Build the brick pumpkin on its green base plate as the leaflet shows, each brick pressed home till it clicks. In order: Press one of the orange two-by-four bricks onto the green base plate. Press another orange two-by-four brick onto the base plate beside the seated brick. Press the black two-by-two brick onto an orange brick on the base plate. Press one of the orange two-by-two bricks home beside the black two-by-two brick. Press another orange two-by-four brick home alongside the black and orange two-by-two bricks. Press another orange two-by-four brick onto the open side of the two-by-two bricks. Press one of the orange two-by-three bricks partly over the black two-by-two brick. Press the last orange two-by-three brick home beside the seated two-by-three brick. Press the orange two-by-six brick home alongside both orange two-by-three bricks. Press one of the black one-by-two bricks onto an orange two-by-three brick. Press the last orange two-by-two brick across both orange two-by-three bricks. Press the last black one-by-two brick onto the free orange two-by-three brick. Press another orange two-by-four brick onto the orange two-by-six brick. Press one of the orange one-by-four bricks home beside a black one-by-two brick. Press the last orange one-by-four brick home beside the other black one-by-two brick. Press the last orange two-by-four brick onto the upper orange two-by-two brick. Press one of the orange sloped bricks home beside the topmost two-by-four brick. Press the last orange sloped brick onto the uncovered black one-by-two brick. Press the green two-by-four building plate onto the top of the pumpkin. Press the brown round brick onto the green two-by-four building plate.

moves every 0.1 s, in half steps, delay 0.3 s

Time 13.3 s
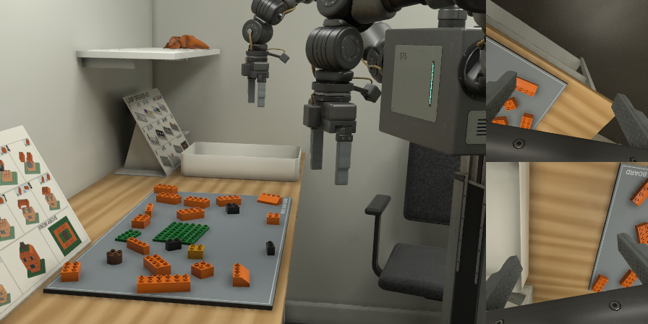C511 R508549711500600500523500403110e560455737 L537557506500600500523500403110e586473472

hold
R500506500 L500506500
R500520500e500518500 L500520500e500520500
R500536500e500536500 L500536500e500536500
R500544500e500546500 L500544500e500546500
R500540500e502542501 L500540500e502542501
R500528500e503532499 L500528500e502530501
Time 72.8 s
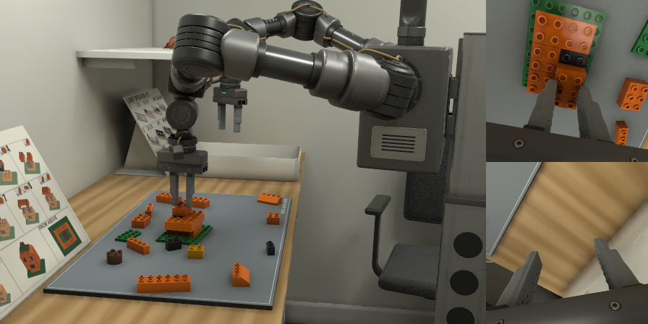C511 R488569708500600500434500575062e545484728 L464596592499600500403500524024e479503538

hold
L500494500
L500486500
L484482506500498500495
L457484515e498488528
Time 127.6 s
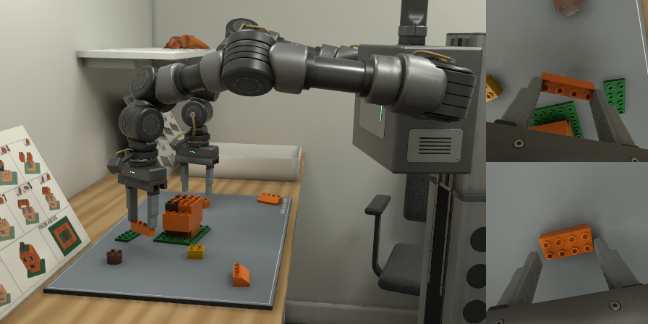C511 R468603648500600500408500539062e497500692 L447596561500600500424500566056e502509537

L561488553501452498500e508468497
L548502543500462500500e504482500
L528502526500476500500e503488504
L513502510501488498500e501496503
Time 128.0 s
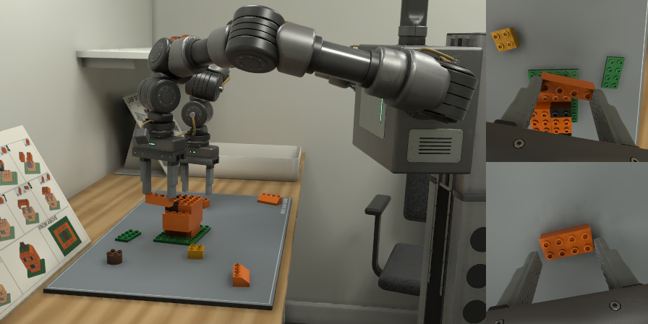C511 R468603648500600500408500539062e497500692 L456584569500600500410500544056e504498534

hold
L502502501
L500500500
hold
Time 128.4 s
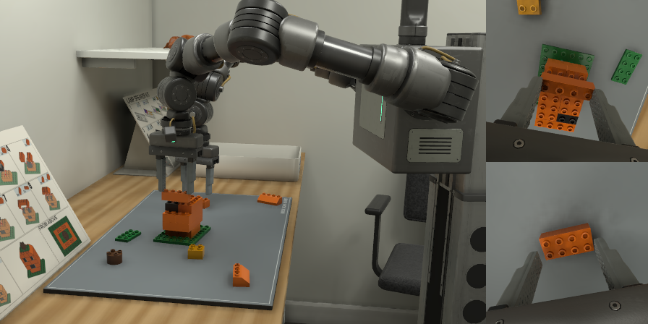C511 R468603648500600500408500539062e497500692 L463584575500600500403500526056e505496534

L500508500
L500524500
L500532500
L499528502
L501520503
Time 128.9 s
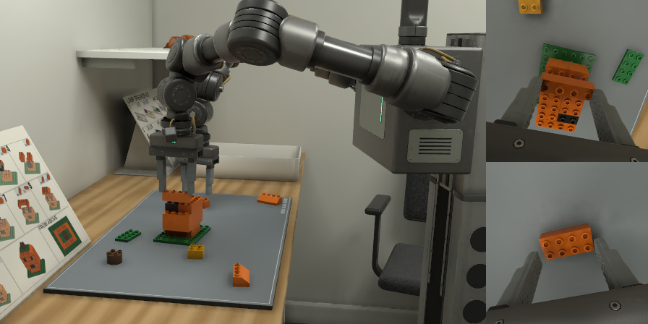C511 R468603648500600500408500539062e497500692 L463584575500600500403500526056e505496534

L501512503
L502504501
hold
hold
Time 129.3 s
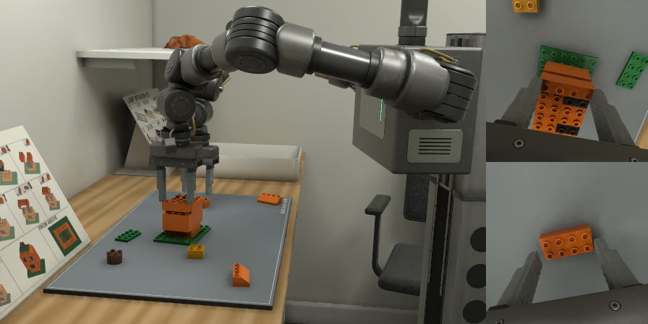C511 R468603648500600500408500539062e497500692 L463590575500600500403500526056e504500534

L499502502
hold
L500504500
L500512500
L500526500
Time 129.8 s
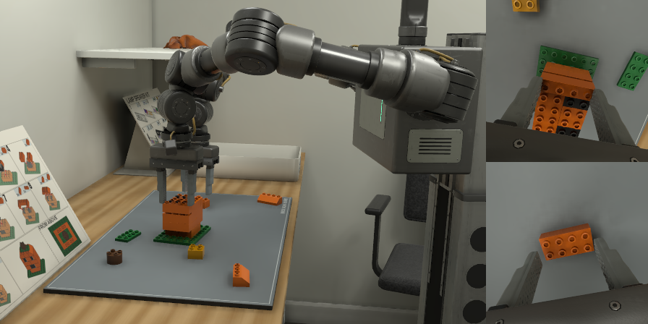C511 R468603648500600500408500539062e497500692 L463591576500600500403500526056e504501535

L500534500
L500532500
L500526500
L500510500
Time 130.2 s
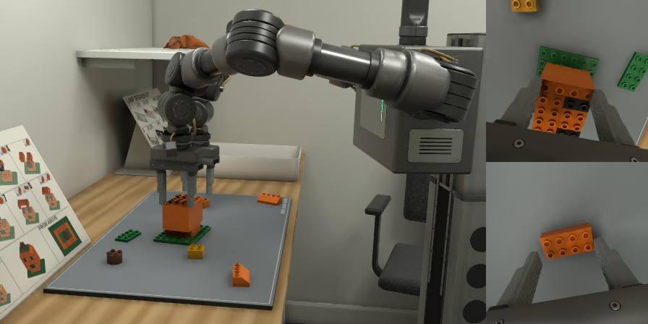C511 R469603648499600500408499539062e497500692 L463592576500600500403500526056e504501535

L500502500
hold
hold
hold
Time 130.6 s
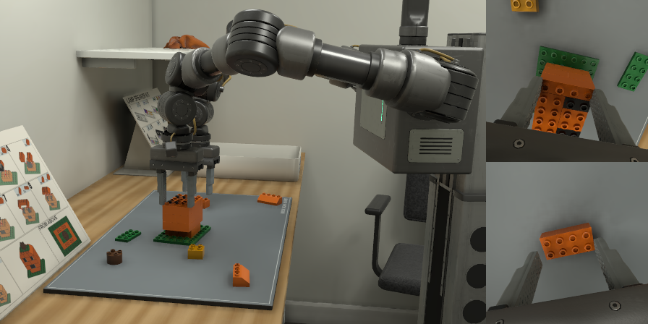C511 R469603648500600500408500539062e497500692 L463592576500600500403500526056e504501535

hold
R500514500 L500502500500500500510
R500528500
R500528500
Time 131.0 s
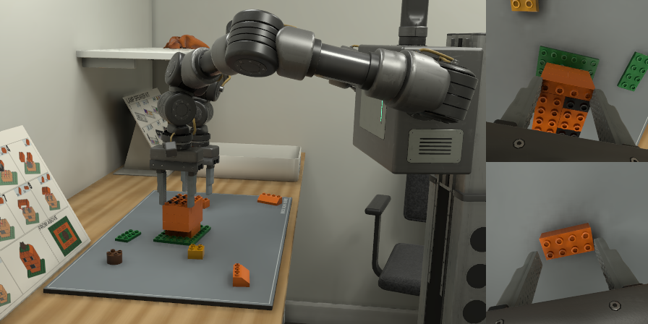C511 R469603648500600500408500539062e497500692 L463592576500600500403500526056e504501534

R500518500498500499460
R500508500500500500460 L503502499
R500504500500500500460
R500502500500500500490
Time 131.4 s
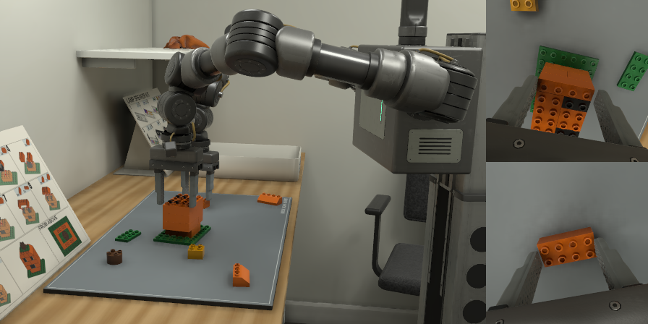C511 R468607648500600500408500539062e496503691 L463592576500600500403500526066e504501534

R500502500500500500490 L500498500
R500494500500500500490 L500490500
R500484496e501496503 L502482496500502500495
R499470473500498500500e500490487 L516478476500516500500
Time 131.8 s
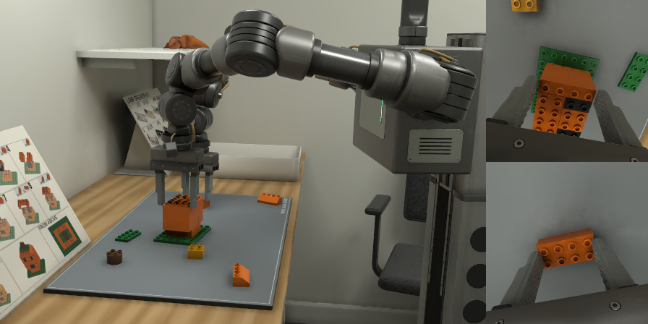C511 R468608648500600500408500539057e496504691 L463592576500600500403500526066e504501534

R499460446500496500500 L532482451500532500500
R497446417502494501500 L550490422500550500500e524468416
R496438401502494501500 L561500403500564500500e533466401
R497436397500494500500 L567514399500568500500
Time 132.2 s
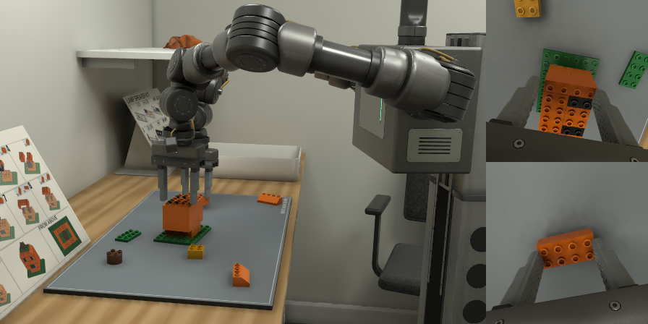C511 R468604645500600500408500538057e496503691 L465589573500600500405500533061e505499532

R496436396498494499500 L567528399500568500500
R496442395500492500500 L565536404500568500500
R495452392500492500500 L563538404498568499500
R496470386500492500500 L566538403499568497500e546524407
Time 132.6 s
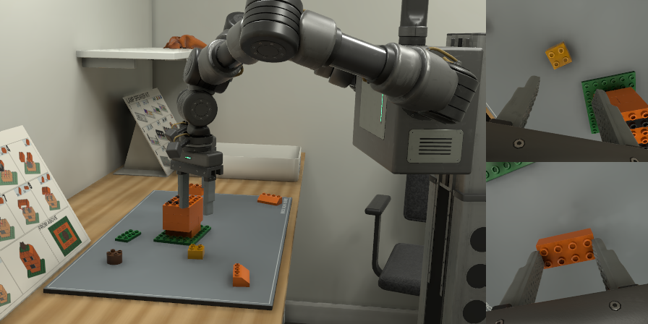C511 R467590623500600500406500534057e496495672 L479591551499600500432500573061e512494508

R494488385500494500500 L565538404501566498500e551534405
R495502392500492500500 L558536414500560500500e553542410
R497504408499494502500 L548530425500550500500e549536428
R498504437499496502500 L535520450498534499500e536524451
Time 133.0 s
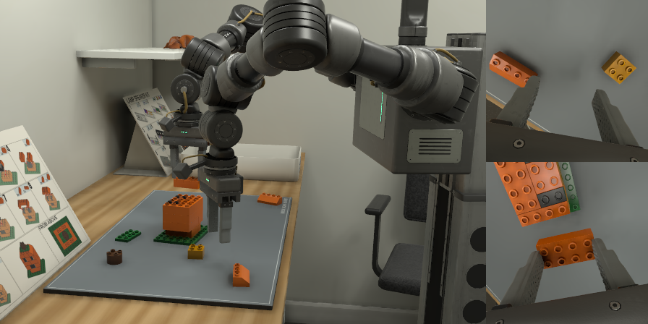C511 R466583603501600500404500529057e498493655 L490597535500600500468500595061e519496494

R496502465 L520510472498522499500
R498502486
L501500498
hold
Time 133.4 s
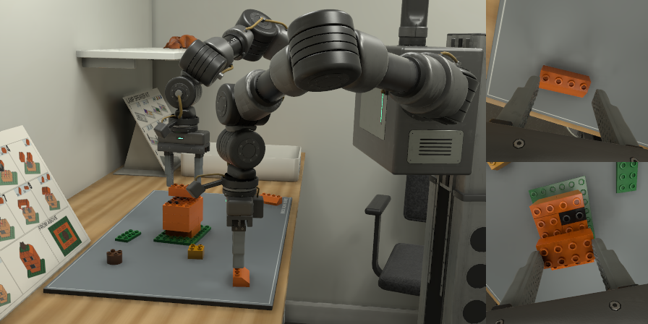C511 R466584586500600500403500526057e504497633 L499603521500600500500500600061e529503477

hold
hold
R501504503
R501508503
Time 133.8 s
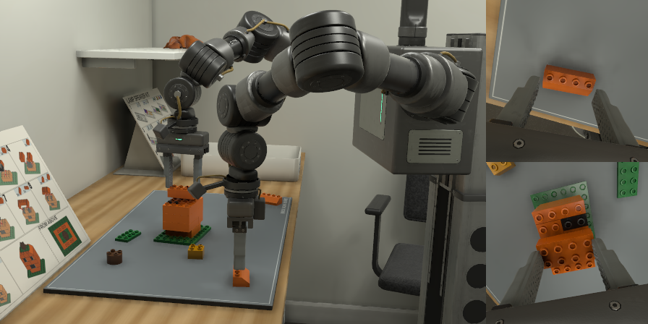C511 R465584585500600500403500526057e504498632 L499603520500600500501500600061e530503477

R502510501 L500500500
R500508500
hold
hold
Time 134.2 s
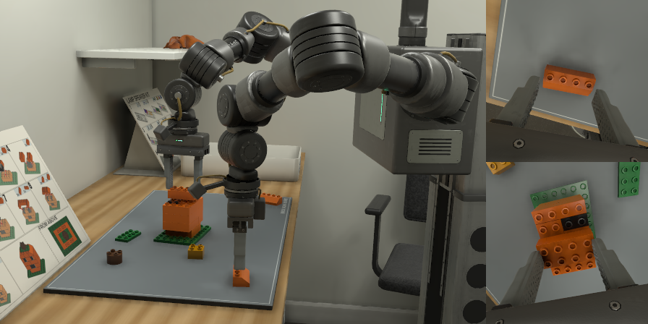C511 R466585585500600500403500526057e504498633 L499603520500600500501500600061e530503477

R500500500
R501500498
R503500499
R502502501
hold
R499506502
R499522502
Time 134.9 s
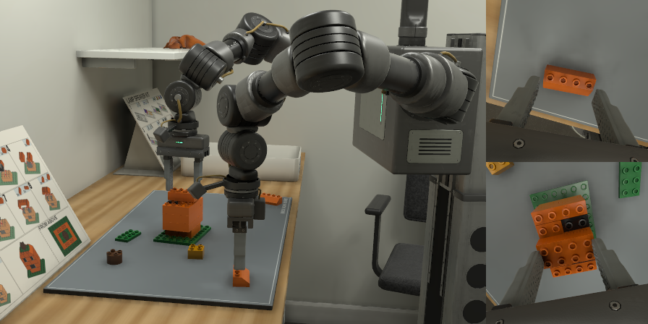C511 R466586585500600500403500526057e504499633 L499603520500600500501500600061e530503477

R499538502
R499542502
hold
R499522502
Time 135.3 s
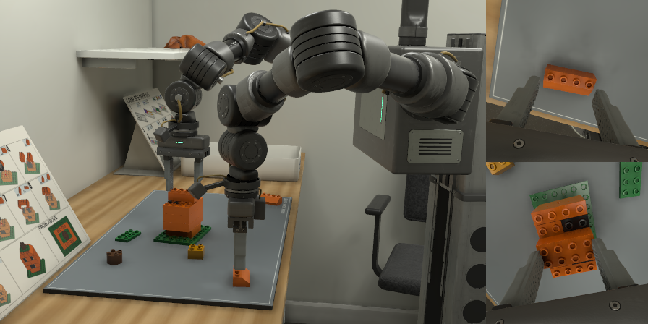C511 R466587585500600500403500526057e504500633 L499603520500600500501500600061e530503477

R499506502
R499502502
hold
hold
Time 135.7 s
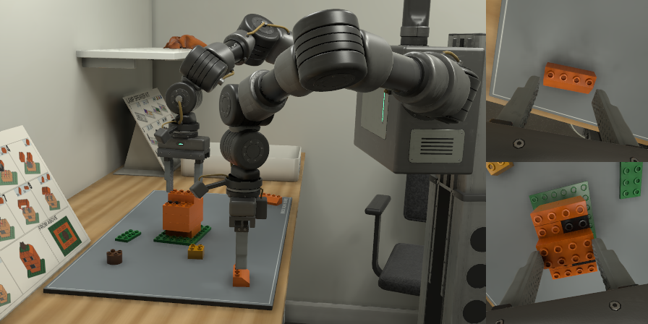C511 R466587585499600499403499526057e504500633 L500603520500600500501500600061e530504477

hold
R500500500
R500500500501500498510 L499508502
L500520504500498500500
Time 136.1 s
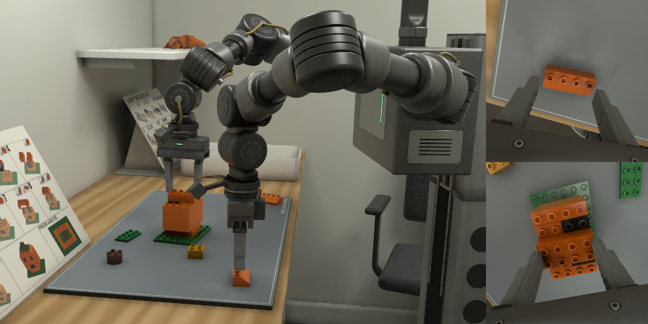C511 R466587585500600500403500526057e504500633 L499603520500600500501500600061e530503477

L500526504
L501522503500498500500
L500514500500498500460e501516494
L500506500500500500460e500514496
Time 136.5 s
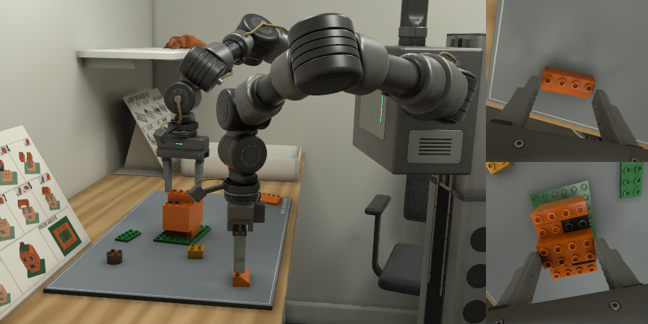C511 R466587585500600500403500526067e504500633 L499605521500600500500500600061e529505478

L500502500500500500460
L500502500500500500490
R499496502 L500498500500500500490
R500486500 L500490500500500500490
